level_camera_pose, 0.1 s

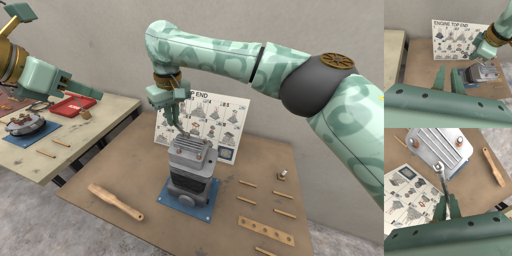R -60 281 355, 0 100 2, -80 1 -60, 10. L -235 164 312, 40 70 58, 82 0 -57, 15. Base. Head 0 41. Camera 569, 0 66 75, 100 0 0
R485570339500600502420501440010 L441541328540570558582500443015 B500500500 E500500

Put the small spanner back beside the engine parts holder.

R486570340500600502415501447000
